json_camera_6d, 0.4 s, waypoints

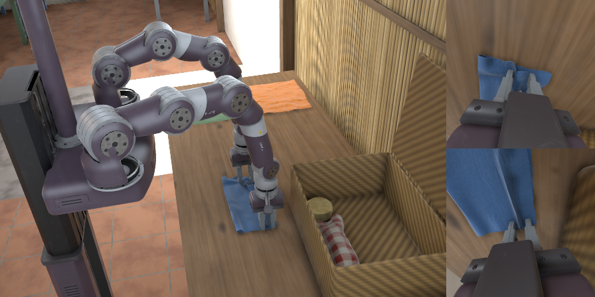R 138 235 1451, 7 83 55, 98 -16 11, 21. L 80 106 1658, 6 84 54, 98 -15 11, 33. Base. Camera 1011, -8 -84 -54
{"right": {"position": [0.138, 0.235, 1.451], "rotation": [-0.177, -0.529, 0.830, 0.981, -0.157, 0.110], "gripper": 0.021}, "left": {"position": [0.080, 0.106, 1.658], "rotation": [-0.173, -0.524, 0.834, 0.983, -0.147, 0.111], "gripper": 0.033}, "base": [0.000, 0.000, 0.000]}

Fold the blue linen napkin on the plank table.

{"right": {"position": [0.143, 0.234, 1.452], "rotation": [-0.177, -0.531, 0.829, 0.981, -0.162, 0.106], "gripper": 0.030}, "left": {"position": [0.088, 0.105, 1.659], "rotation": [-0.173, -0.525, 0.833, 0.983, -0.149, 0.110], "gripper": 0.047}, "base": [0.000, 0.000, 0.000]}
